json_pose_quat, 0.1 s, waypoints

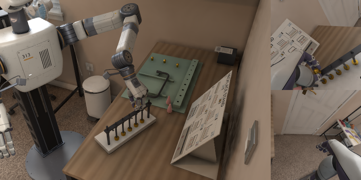R 443 -298 241, 0 0 -100, 91 -41 0, 96, tips 15 -12 123, 21 106 124, 4 106 125, -13 107 122, -28 104 102. L 579 192 152, 0 0 -100, -100 9 0, 9, tips 15 -35 124, 24 -57 125, 7 -59 125, -10 -41 59, -22 -40 54. Base. Camera 1135 -402 897, -54 57 -62, 73 68 -1
{"right": {"position": [0.443, -0.298, 0.241], "rotation": [0.002, 0.840, 0.542, -0.002], "gripper": 0.096, "thumb": [0.015, -0.012, 0.123], "index": [0.021, 0.106, 0.124], "middle": [0.004, 0.106, 0.125], "ring": [-0.013, 0.107, 0.122], "little": [-0.028, 0.104, 0.102]}, "left": {"position": [0.579, 0.192, 0.152], "rotation": [0.001, 0.675, -0.738, -0.001], "gripper": 0.009, "thumb": [0.015, -0.035, 0.124], "index": [0.024, -0.057, 0.125], "middle": [0.007, -0.059, 0.125], "ring": [-0.010, -0.041, 0.059], "little": [-0.022, -0.040, 0.054]}, "base": [0.000, 0.000, 0.000]}

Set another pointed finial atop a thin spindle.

{"right": {"position": [0.443, -0.299, 0.241]}, "left": {"position": [0.579, 0.191, 0.143], "rotation": [0.001, 0.672, -0.741, -0.001], "gripper": 0.000, "thumb": [0.016, -0.041, 0.123], "index": [0.024, -0.055, 0.126], "middle": [0.007, -0.057, 0.124], "ring": [-0.010, -0.041, 0.060], "little": [-0.021, -0.040, 0.053]}}
